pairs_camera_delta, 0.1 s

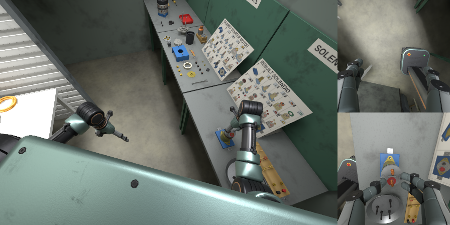R 358 93 773, 12 46 88, 92 -39 8, 31, tips 0 -25 146, 12 23 146, -12 23 147. L -288 122 716, 0 50 87, 97 21 -12, 126, tips 0 75 145, 12 -74 147, -12 -74 147. Base. Camera 1660, 0 -50 -86

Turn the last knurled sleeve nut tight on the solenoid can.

R: position x=-7 y=-8 z=+4 rotation rx=-0.1 ry=-14.6 rz=-25.1 grip=+1 thumb thumb_x=+0 thumb_y=+0 thumb_z=+0 index index_x=+0 index_y=+0 index_z=+0 middle middle_x=+0 middle_y=+0 middle_z=+0 | L: position x=+0 y=+0 z=+0 | base forward=+0 left=+0 turn_left=+0.0
